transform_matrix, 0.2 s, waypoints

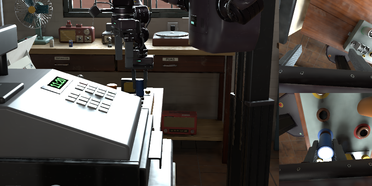R 326 -130 118, -1 1 -100, 93 -36 -1, 32. L 508 301 314, 0 0 -100, -2 -100 0, 110. Base. Camera 852 1579 561, -28 -92 -26, -96 29 0
right matrix: 0.362 0.932 -0.011 0.326 0.932 -0.361 0.011 -0.130 0.006 -0.014 -1.000 0.118; gripper: 0.032
left matrix: 1.000 -0.018 -0.001 0.508 -0.018 -1.000 0.001 0.301 -0.001 -0.001 -1.000 0.314; gripper: 0.110
base: 0.000 0.000 0.000

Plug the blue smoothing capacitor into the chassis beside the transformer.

right matrix: 0.363 0.932 -0.009 0.326 0.932 -0.363 0.003 -0.131 -0.001 -0.010 -1.000 0.117; gripper: 0.044
left matrix: 1.000 -0.018 0.000 0.508 -0.018 -1.000 0.003 0.300 0.000 -0.003 -1.000 0.314
